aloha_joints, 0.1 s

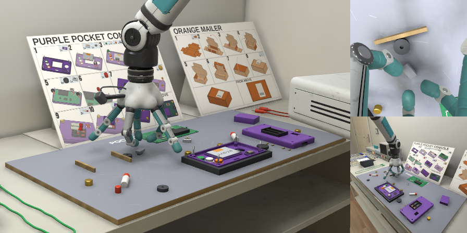R joints -37 46 93 0 41 89, 520 350 39, 0 0 -100, 61 -79 0, 33, tips 0 -25 132, 108 -35 133, 14 20 133, -15 20 133, -112 -36 130. Torso joints 709. Base. Camera -617 859 424, 86 -45 -25, -46 -89 2
[-0.647, 0.808, 1.620, 0.007, 0.712, 1.551, 0.21, 0.000, -0.025, 0.132, 0.108, -0.035, 0.133, 0.014, 0.020, 0.133, -0.015, 0.020, 0.133, -0.112, -0.036, 0.130, 0.709, 0.000, 0.000, 0.000]

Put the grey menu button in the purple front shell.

[-0.646, 0.827, 1.613, 0.007, 0.702, 1.542, 0.21, 0.000, -0.024, 0.132, 0.112, -0.036, 0.129, 0.014, 0.019, 0.133, -0.014, 0.020, 0.132, -0.112, -0.036, 0.130, 0.709, 0.000, 0.000, 0.000]
